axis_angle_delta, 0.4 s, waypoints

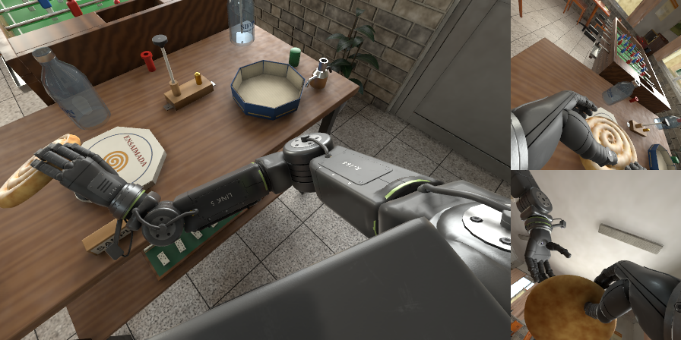R 441 208 181, 70 70 -11, 7 7 99, 23, tips 13 25 103, 18 60 105, 3 61 104, -11 61 102, -23 59 92. L 448 330 230, 39 -88 -27, -72 -47 50, 70, tips 13 2 105, 18 -80 106, 3 -80 106, -10 -81 102, -24 -82 89. Base. Camera 117 -24 515, 50 -20 -84, -37 -93 0

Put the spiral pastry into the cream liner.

right position: 5.8 -14.8 -0.7; rotation: 0.00 0.05 -1.00 18.4; gripper: 0.8; thumb: 0.1 0.7 -0.2; index: -0.1 -0.4 -0.1; middle: 0.0 -0.1 0.0; ring: 0.0 0.0 0.0; little: 0.0 0.0 0.0
left position: 0.0 0.0 0.0; gripper: 6.9; thumb: -0.1 0.0 0.0; index: 0.0 0.0 0.0; middle: 0.0 0.0 0.0; ring: 0.0 0.0 0.0; little: 0.0 0.0 0.0
base: 0.0 0.0 0.0
